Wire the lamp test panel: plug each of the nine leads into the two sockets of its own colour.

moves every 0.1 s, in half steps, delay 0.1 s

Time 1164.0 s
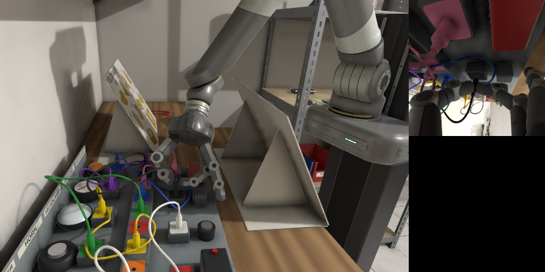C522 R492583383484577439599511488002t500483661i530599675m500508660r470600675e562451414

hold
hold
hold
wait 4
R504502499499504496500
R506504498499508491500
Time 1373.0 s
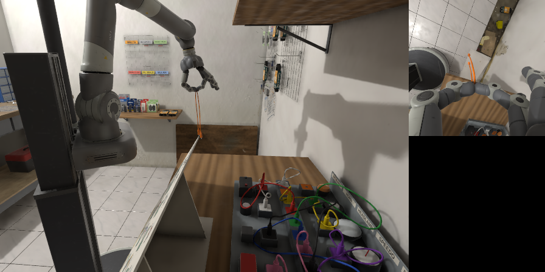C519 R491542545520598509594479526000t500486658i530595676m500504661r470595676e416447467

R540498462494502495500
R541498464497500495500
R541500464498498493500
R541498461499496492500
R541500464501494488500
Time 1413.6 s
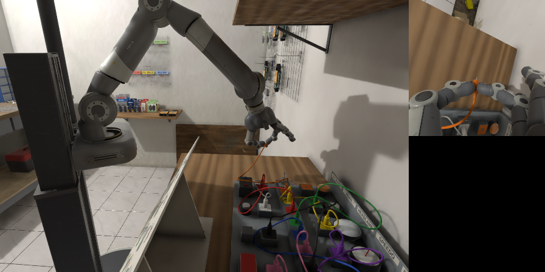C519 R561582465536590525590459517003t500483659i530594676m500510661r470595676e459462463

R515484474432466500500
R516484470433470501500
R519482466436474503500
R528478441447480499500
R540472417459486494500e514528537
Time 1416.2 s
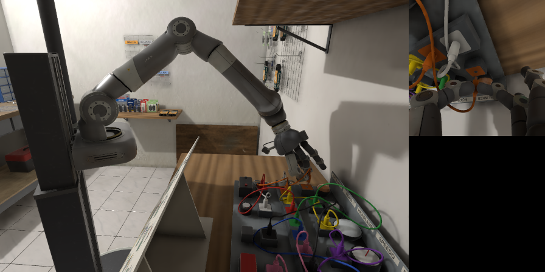C519 R585596421545582465560501580003t500484660i530594677m500510662r470593677e478483475

R498512499
hold
hold
hold
R500502503
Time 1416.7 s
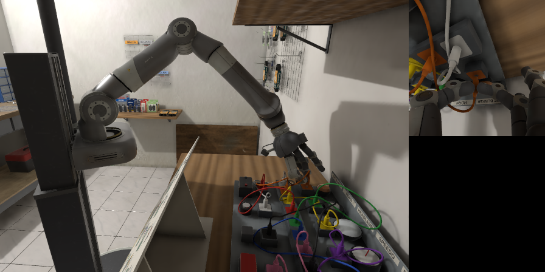C519 R584598421545582466560501580003t500484660i530594677m500510662r470594676e479483474

R500504503
R499506502
R500506500
R500504500t500513492i500501500m500481488r500501500
hold
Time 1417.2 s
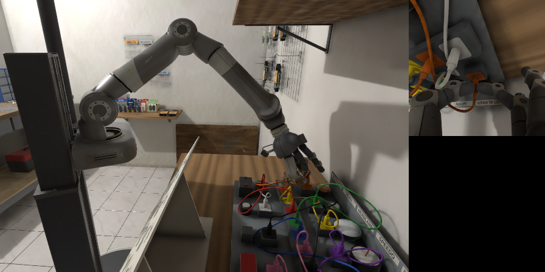C519 R584599421545582466560501580003t500484660i530594677m500510662r470594676e479484475

Rt500515491m500478486
Rt500516489m500476483
R500504500t500520486i500500499m500470478
R500506500t500525481m500464469
R500510500t500527480m500462467
R500512500m500462466
R499512502
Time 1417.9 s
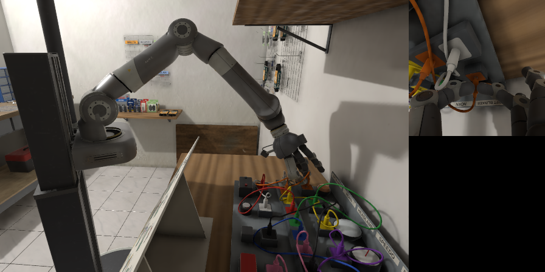C519 R584600421545582465559501580003t500484660i530595676m500510661r470595676e480484475

R499514502
R500518500
R500518500
R499520502
R499524502
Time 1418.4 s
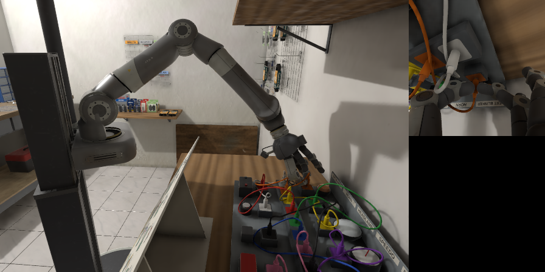C519 R584600421546582465559501580003t500484660i530595676m500510661r470595676e480484475

R499524502
R499526502
hold
hold
Rt500528478i500500501m500464471
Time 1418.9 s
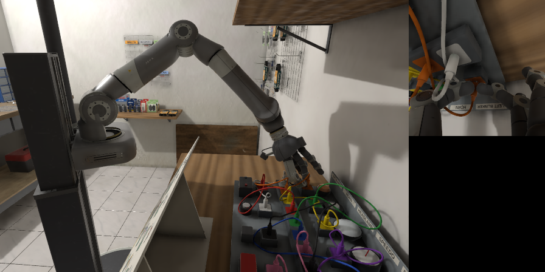C519 R584602421545582465560501580002t500483661i530595676m500509659r470595676e480485475

R504504501t500525481m500470477
hold
Ri500499500
Rt500518486i500507496m500479485r500508496
R503502502t500506494i500520488m500499498r500519490
Rt500496499i500523486m500513504r500523486
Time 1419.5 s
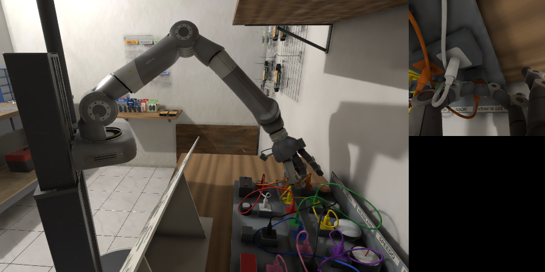C519 R584603421545582465560501580000t500485659i530598675m500502656r470598675e481485475

R502500501t500495499i500519487m500515504r500520486
Rt500494499i500513490r500512490
Ri500509493m500509503r500509492
Rt500496500m500503501r500509492
R500500497r500505496
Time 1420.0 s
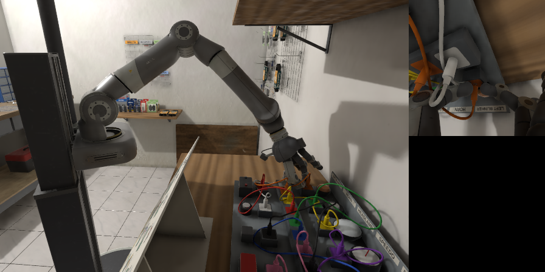C519 R584603421545582466559501580013t500480658i530623659m500517660r470619662e481485475

Rr500505496
hold
hold
Rt500500501
R500500497
Rt500501500
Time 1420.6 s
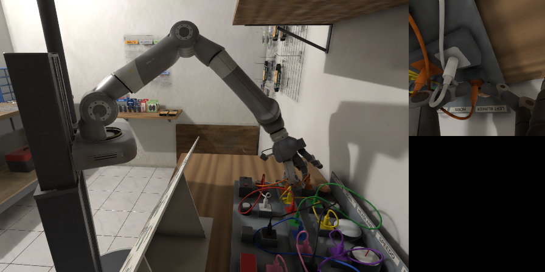C519 R584603421545582466560501580016t500478658i530625657m500518660r470623658e481486475

R501496498t500501500
R502484501t500501500
R502474501t500501500
R507472495
R513478487
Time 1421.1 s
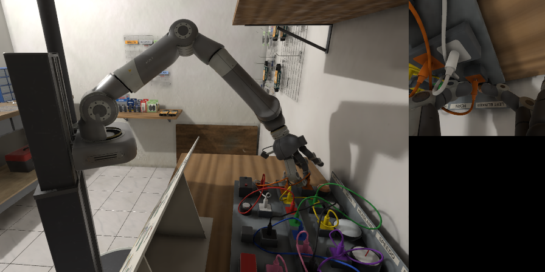C519 R584600421545582466560501580015t500480658i530625657m500518660r470623658e480484475

R510488490
hold
hold
R500500500
hold
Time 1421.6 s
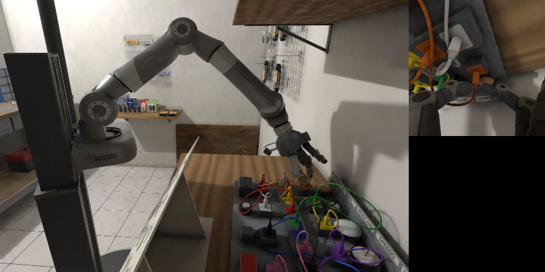C519 R586597419545582466560501580014t500480658i530625657m500518660r470623658e480483473

hold
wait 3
R500500497t500505500m500495500
hold
R500500497m500495500
Rt500504500m500495500
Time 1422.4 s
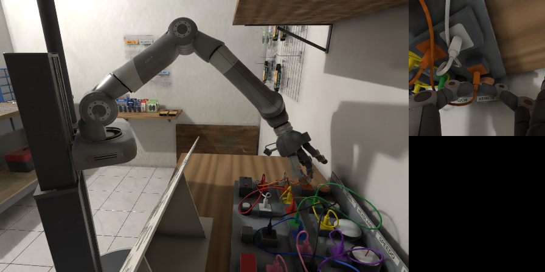C519 R586597419545582466560501580007t500483658i530625657m500514660r470623658e480483472

Rt500504500m500495500
Rt500499499m500499499
R499502502t500503497i500498502m500493496r500499500
Rt500504497i500497503m500492495r500498501
R499502502t500505498i500496503m500491496r500498501
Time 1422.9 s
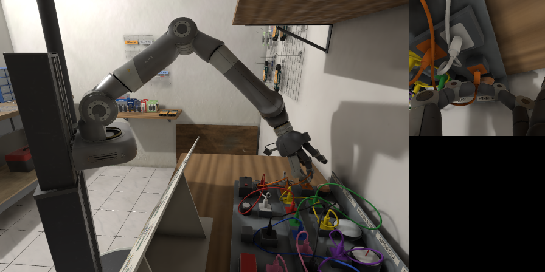C519 R586597419545582466559501580004t500484658i530624657m500512660r470621660e480483473

Rt500506497i500496503r500501499
R500504500m500490495r500503498
R500506500i500495504m500489494r500503497
R500508500t500507497i500495504m500488494r500502498
R499512502
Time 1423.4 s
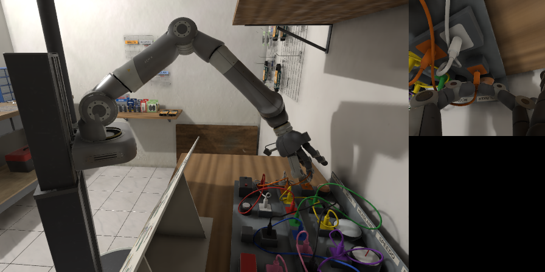C519 R586597419545582466559501580004t500484658i530618662m500512660r470618663e480483473

R499514502t500508496i500497502m500487493r500496503
R500516500
R500518500t500509495i500498502m500485492r500495504
R499520502
R499524502t500510495i500498502m500484491r500497502
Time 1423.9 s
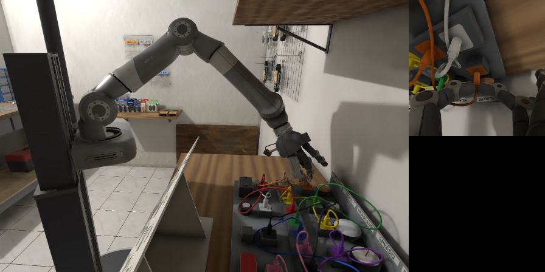C519 R586597419546582466559501580004t500485658i530614665m500512660r470614666e480484473

R499526502i500500499m500483491
R500526500
R498528499t500511494i500501499m500482490r500499501
R498530499t500512494i500497502m500481489r500498501
R497532500
